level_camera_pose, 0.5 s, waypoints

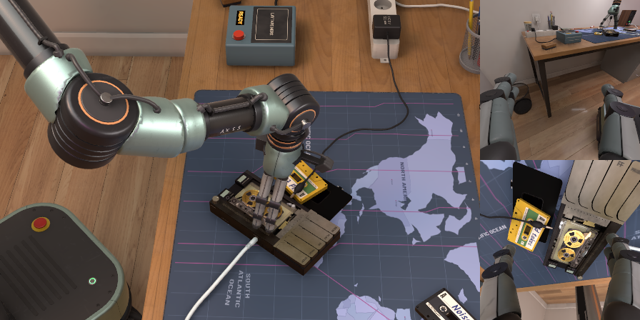R 25 1069 888, -7 99 14, -36 11 -93, 126, tips 0 -79 143, 12 77 145, -12 78 145. L -471 1059 1667, 84 28 -46, -49 4 -87, 126, tips 0 75 145, 12 -74 147, -12 -74 147. Camera 1137, -3 75 67, 100 4 0
R506767472493599514464511407126t500500500i500500500m500500500 L382765667584528454451504413126t500500500i500500500m500500500

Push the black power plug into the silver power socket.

R503767469492598518434509426126i500500501
